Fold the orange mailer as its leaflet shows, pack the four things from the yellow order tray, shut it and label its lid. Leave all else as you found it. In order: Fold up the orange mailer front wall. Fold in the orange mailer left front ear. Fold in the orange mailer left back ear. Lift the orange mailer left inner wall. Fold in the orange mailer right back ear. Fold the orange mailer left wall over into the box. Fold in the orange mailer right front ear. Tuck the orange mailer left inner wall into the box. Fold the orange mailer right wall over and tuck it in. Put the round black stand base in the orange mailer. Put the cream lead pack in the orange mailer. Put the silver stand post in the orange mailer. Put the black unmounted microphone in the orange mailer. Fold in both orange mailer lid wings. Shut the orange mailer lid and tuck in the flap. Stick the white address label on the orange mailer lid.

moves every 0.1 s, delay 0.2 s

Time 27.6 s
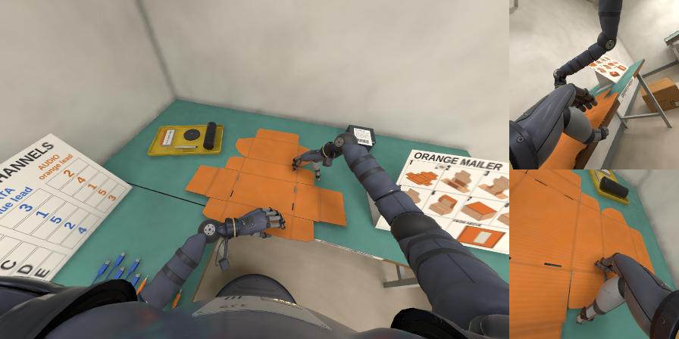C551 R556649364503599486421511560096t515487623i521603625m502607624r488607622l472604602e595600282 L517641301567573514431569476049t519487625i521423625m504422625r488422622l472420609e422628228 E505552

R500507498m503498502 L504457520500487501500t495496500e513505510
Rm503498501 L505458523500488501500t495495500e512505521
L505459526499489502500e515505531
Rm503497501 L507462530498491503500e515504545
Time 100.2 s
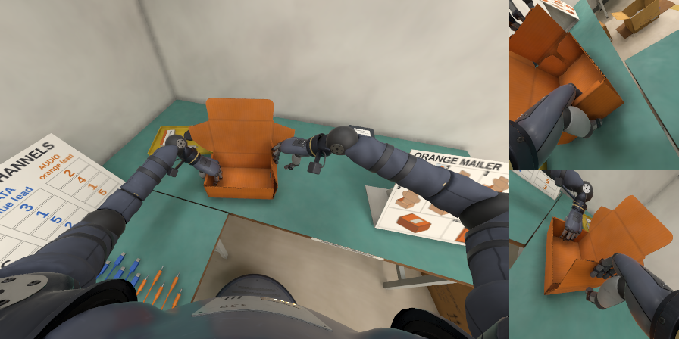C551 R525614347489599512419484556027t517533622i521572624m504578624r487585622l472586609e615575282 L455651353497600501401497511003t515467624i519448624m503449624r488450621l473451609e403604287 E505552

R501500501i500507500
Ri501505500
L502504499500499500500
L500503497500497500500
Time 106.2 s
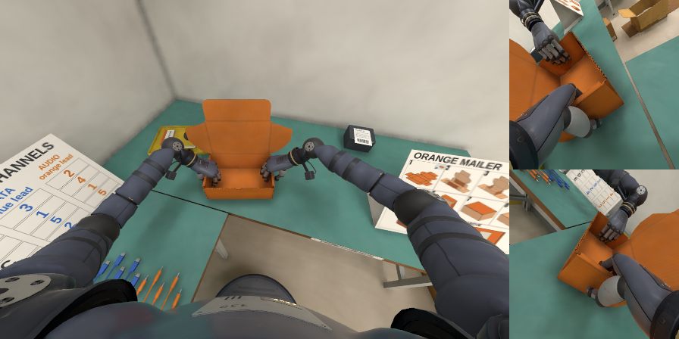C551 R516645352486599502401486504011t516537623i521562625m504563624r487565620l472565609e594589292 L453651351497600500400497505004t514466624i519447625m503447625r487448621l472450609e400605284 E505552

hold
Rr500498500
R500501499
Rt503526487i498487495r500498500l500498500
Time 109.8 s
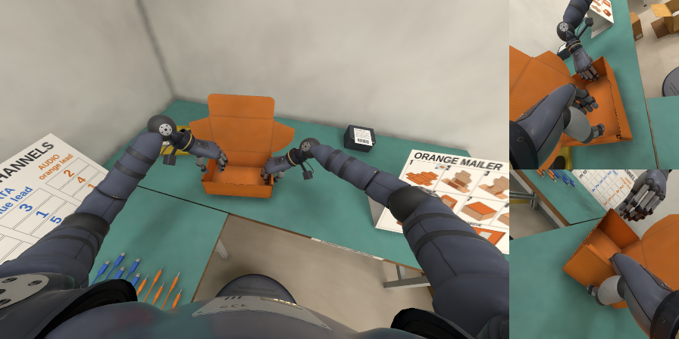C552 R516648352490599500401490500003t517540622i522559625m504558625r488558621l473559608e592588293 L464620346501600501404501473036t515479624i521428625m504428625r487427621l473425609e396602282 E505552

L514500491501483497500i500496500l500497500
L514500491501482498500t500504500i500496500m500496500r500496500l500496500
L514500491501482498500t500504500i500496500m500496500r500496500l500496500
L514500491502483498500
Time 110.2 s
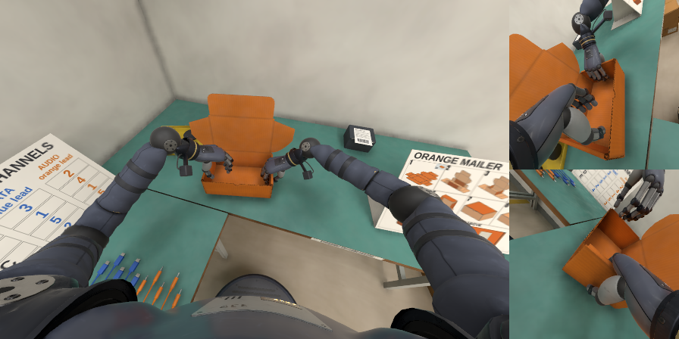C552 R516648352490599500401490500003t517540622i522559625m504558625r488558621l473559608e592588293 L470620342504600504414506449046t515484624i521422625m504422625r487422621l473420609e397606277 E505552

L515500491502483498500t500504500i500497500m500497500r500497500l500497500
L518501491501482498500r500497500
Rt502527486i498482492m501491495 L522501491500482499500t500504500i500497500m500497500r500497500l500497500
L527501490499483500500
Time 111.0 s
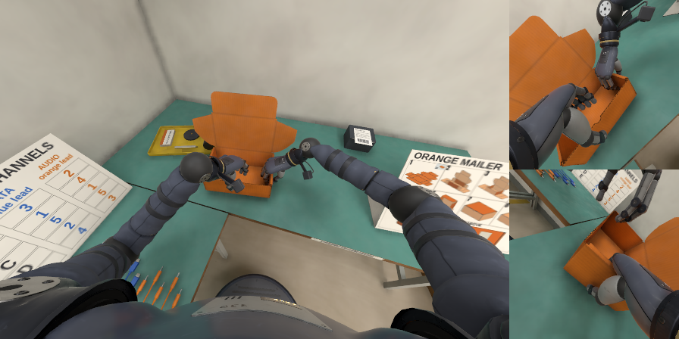C552 R516648352490599500401490500003t517540622i519559625m504558624r488557620l473559608e592588293 L488621334505600507454509412061t514491624i521415625m504415625r487415621l473412609e419619276 E505552

L533503491499484501500t500503500i500497500m500497500r500498500l500498500e541504508
L538509494500490501500i500497500m500497500r500497500l500498499e535501507
L539514498500496500500e530501503
L525511500
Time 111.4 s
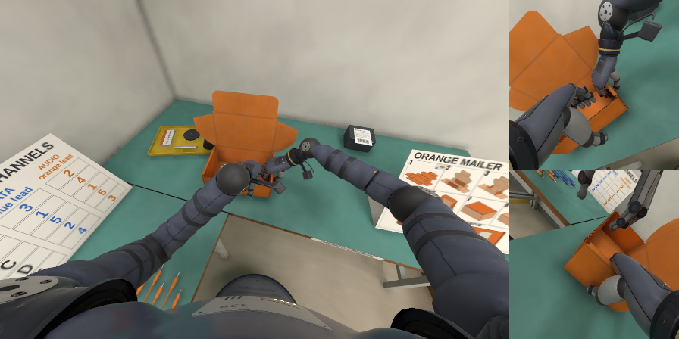C552 R516648352490599500401490500003t517540622i519559625m504558624r488557620l473559608e592588293 L503622331502600507477507403067t515494624i521412625m504412625r487412621l473410609e437622279 E505552

L508504500l499497499
hold
Rt501527486i501481492m500492496r500498500 L499500499
hold
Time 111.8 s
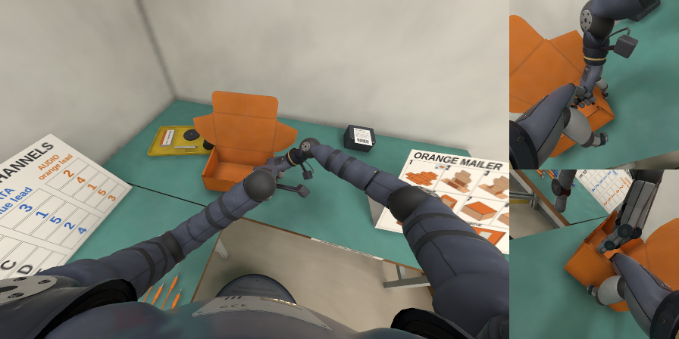C552 R516648352490599500401490500003t517540622i519559625m504558624r488557620l473559608e592588293 L512625330502600507479507402070t515495624i521411625m504411625r487410621l473411609e441622279 E505552

hold
R500499500 L500499499
L500498498
R500498500 L500499498
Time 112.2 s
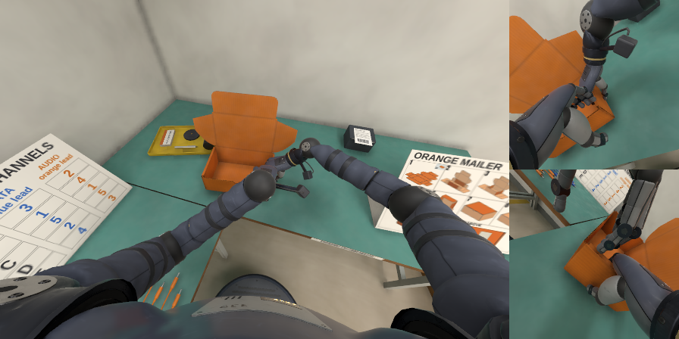C552 R516648352490599500401490500003t517540622i519559625m504558624r488557621l473559608e592588293 L512626330502600507479507402070t515495624i521411625m504411625r487410621l473411609e441622279 E505552

Rr500497499
hold
hold
R500502500501500499500 L497500500500501501500
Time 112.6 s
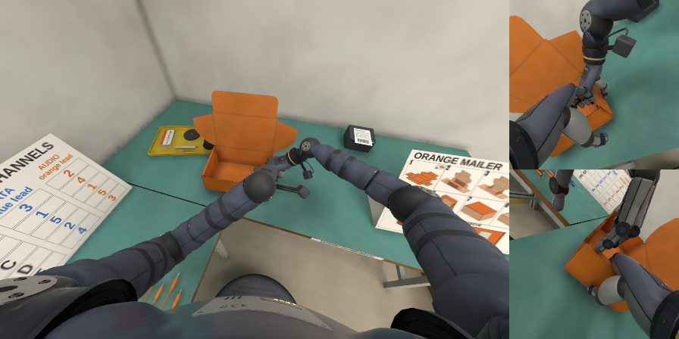C552 R516647352490599500401490500003t517540622i519559625m504558624r488556621l473559608e592588293 L512625330502600507479507402070t515495624i521411625m504411625r487410621l473411609e442622279 E505552

R499503500502500498500 L495501501500502501500
R499503499502500498500t500527487 L494501501500502500500
R499503499 L494502501500502500500
R500502500501500499500 L496505501
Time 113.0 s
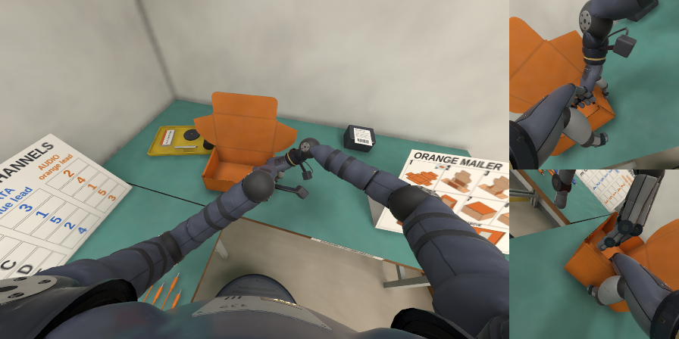C552 R516648352492600501400492500003t517540622i519559625m504558624r487556621l473559608e592588294 L511626330501600507477507403070t515495624i521411625m504411625r487410621l473411609e439622279 E505552

L499510500
L500512500
Rt500521490i501486494m500495497 L499512500
Rt500507497i501495498m500498499r500499500 L499516500
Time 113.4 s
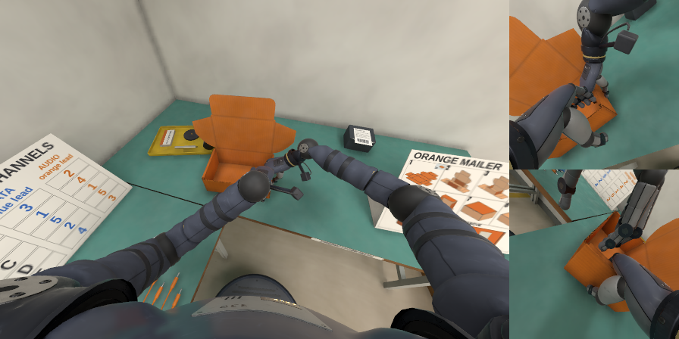C551 R516649352494600502400494500003t516540623i519559625m504558624r487556621l473559608e591588294 L510628331502600508476508403070t515495624i521411625m504411625r487410621l473411609e437622277 E505552

Rt500499500i500501500m500501500r500501500l500501500 L499520500
Rt500499500i499501500m500501500r500502500l500502500 L499524500i501500501
L498526500
Rr500501500 L498526501i501501502
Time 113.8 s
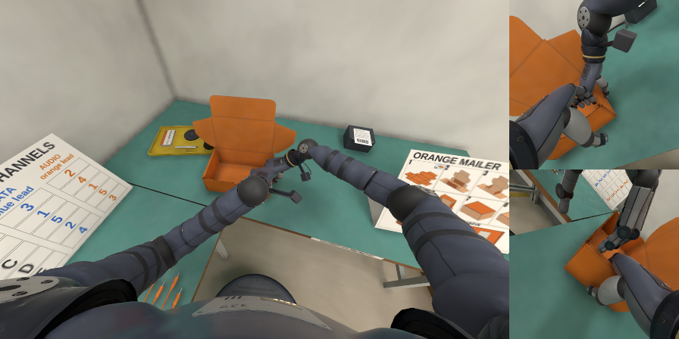C551 R517649353494600503400494500006t516538623i520560625m504559624r487557621l472560608e592588295 L510629331504599512476512404070t515495624i520410624m504411625r487410621l473411609e436623276 E505552

hold
Rm500499500
hold
Rt501502499 Li502503502
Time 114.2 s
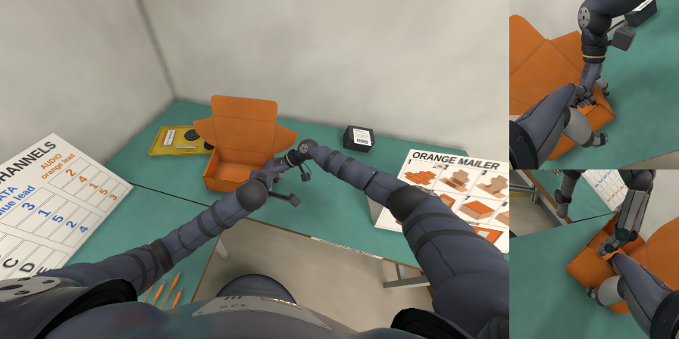C551 R517649353494600503400494500008t516537623i519561625m504559624r487558621l472561608e592588295 L510629332506599514476515404071t515495624i520409625m504411625r487410621l473410609e435624276 E505552

hold
Li501504502
Rt501503499i500499500
Ri500498500
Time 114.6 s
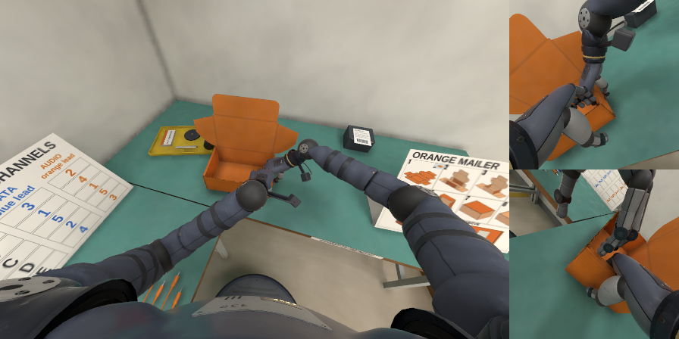C551 R517649353494600503400494500008t516537623i519561625m504558624r487558621l472561608e592588295 L510629331506599515476516404071t515495624i522409626m504411625r487410621l473410609e435624276 E505552

Rt502503499 Li500505501
R500503504t502504499 Li499505501
R500504506i500498500 Li499506501
R500505507 Li498507501
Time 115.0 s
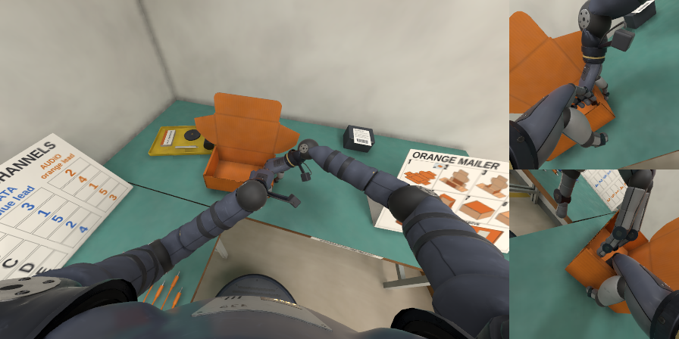C551 R516649353493600503400493500007t516537623i519560625m504558624r487558621l472561608e592588295 L511629331507599515476516404071t515495624i523408626m504411625r487410621l473410609e435624276 E505552

Rt500505499i500498499
Rt499505498i500498499 Li499508500
Rt499505498 Li499508500
Rt499505498i500497499
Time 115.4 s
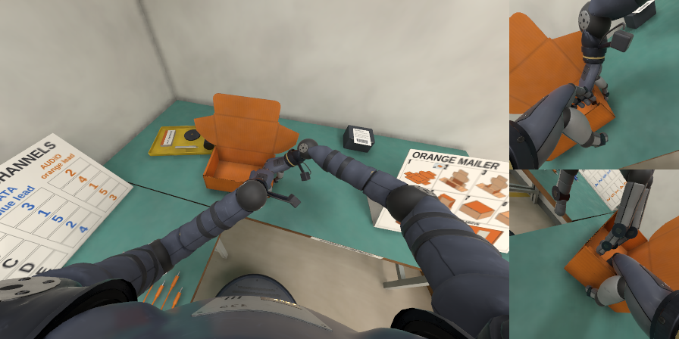C551 R516649354493600503400493500006t518538623i519559625m504558624r487558621l472561608e591588296 L510629332506599515476516404071t515495624i521409626m504411625r487410621l473410609e435624276 E505552

Rt499506498 Li500508501
Rt498506498
Rt497498501i502500500m500498501r500498501l500498501 L498523502i501508502
Rt497495502i502501500m500497501r500497501l500497501 L498513502i502508502
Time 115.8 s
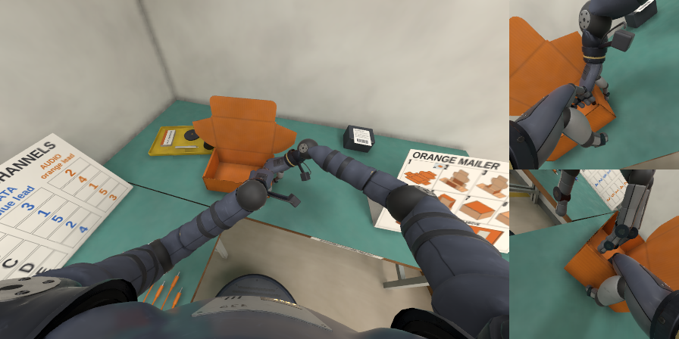C551 R516649354494600503400494500005t518538622i519559625m504558624r487558621l472561608e591588296 L510629332506599515476516404070t515495624i520409625m504411625r487410621l473410609e435624276 E505552

R500502504501500500500t497494502m500499501r500496500l500496500 L499501502491500505500i502509502
Rt500509497i500494498m501499499r500498500 L500489502
Rt502525490i499486495m501494496r500498500l500497500 L498479501t500503501i501505501m500497500r500498500l500496499e510491517
Rt504534483i499481493m501491495 L482473503497496501500t500512500i500488500m500489500r500489500l500493497e499490516
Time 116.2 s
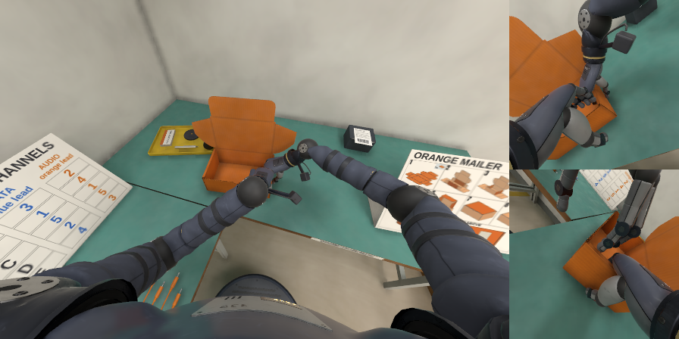C552 R516650353494600504400494500008t515535624i521559625m504557625r487554621l472557609e591588293 L509627330502600509476510403067t515495624i521416626m504411625r487410621l473410609e437623276 E505552

R500499499t504532484 L463476508498490500500t500516499i500478498m500484500r500484500l500488495e481488517
R500492499i500483493r501494497 L452480512498486500500i499481497l499490495e473488514
R503484500500499500500r501493497l500499500 L449483513498486500500l499493496e475491506
R511484500500498501500 L450488512499487500500e476495499
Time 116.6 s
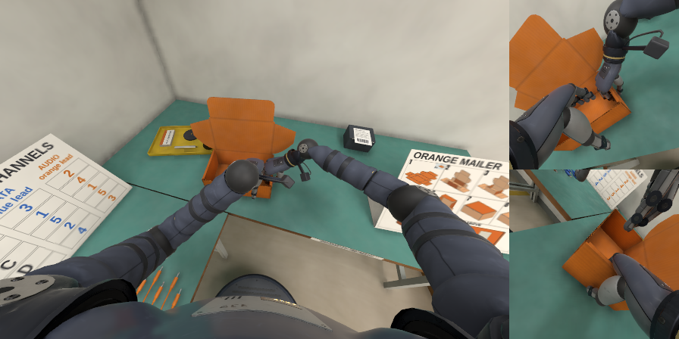C552 R517648353494600504400494500003t516538623i520557625m505556624r487554622l472555609e592588294 L496617334501600506488507401096t515511623i521397625m504396625r487395621l473399604e431618284 E505552

R518488498500497501500r501495498 L450493511499487501500e474496495
R521492497500496501500 L449497512499486501500e473496493
R520495498500496501500 L448499513499486500500
R512498499 L448500512499487500500
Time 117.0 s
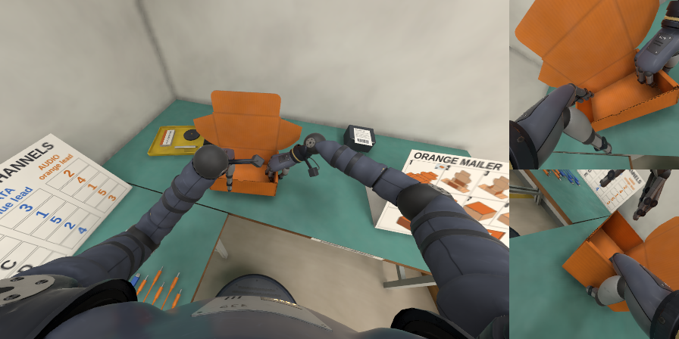C551 R523643353493600503400494496003t516538623i522557625m505555624r488553622l472555609e596585293 L473613339500600505509505401096t515512623i521397625m504394625r487394621l473399604e420616282 E505552

R504499500 L448500512499488500500
L448501513499487500500
L448501515500487501500
L450502517500488501500
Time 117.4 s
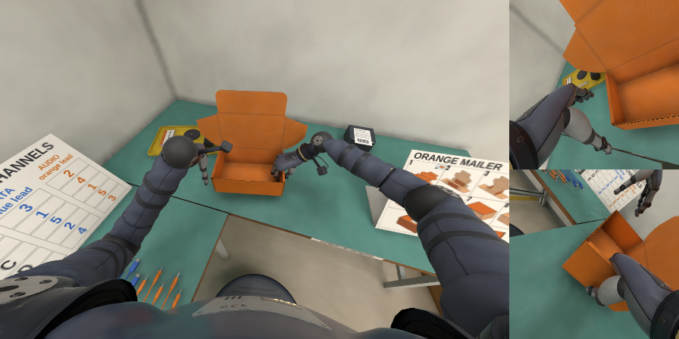C552 R526642352493600503400493494003t516538623i522557625m505555624r488553622l472555609e598584292 L450613345500600503528503404096t515512623i521397625m504394625r487394621l473399604e409614277 E505552

L452502521499488500500
L453504525499488500500e486490501
L455505528500488500500e488490504
L457506530500489500500
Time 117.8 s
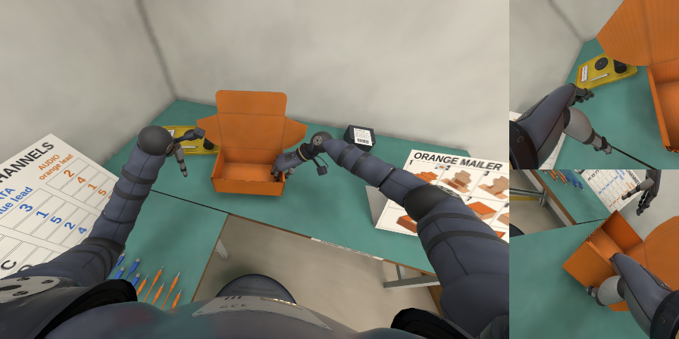C552 R526642352493600503400493494003t516538623i522557625m505555624r488553622l472555609e598584292 L428614354500600501545501411096t515512623i521397625m504394625r487394621l473399604e402611276 E505552

L458507532500489501500
L458506532500489501500
Ri498482492m500493497r501495498 L458506532500490500500
L458507532500490500500
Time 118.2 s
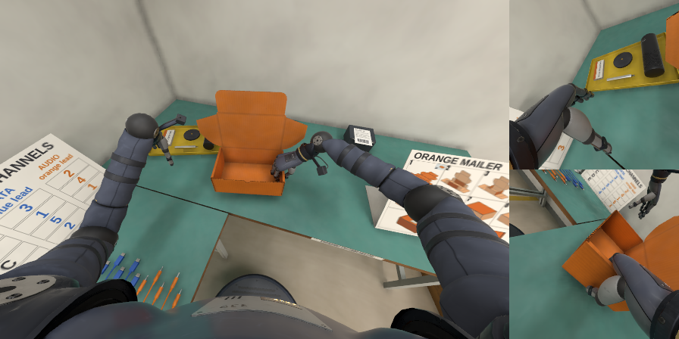C552 R526642352493600503400493494003t516538623i522557625m505555624r488553622l472555609e598584292 L409617368500600500560500420096t515512623i521397625m504394625r487394621l473399604e400606281 E505552

L460507531500490501500
L475504520501493501500
L492501507
hold
